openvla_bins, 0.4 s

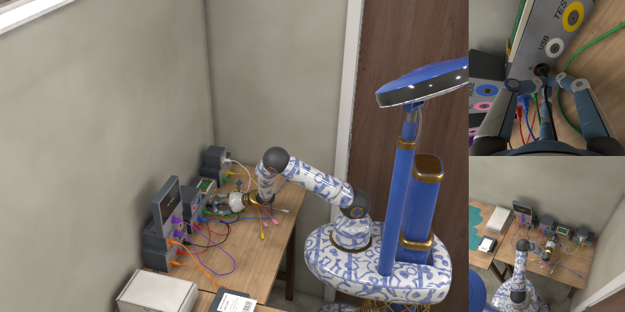R -83 217 2121, -85 20 48, 41 83 37, 0, tips 0 -5 142, 7 4 142, -6 4 142. Base. Camera 2189, -4 -84 -54

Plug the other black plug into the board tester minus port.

133 129 127 128 128 128 0 128 104 145 156 145 155 100 144 156 128 128 128
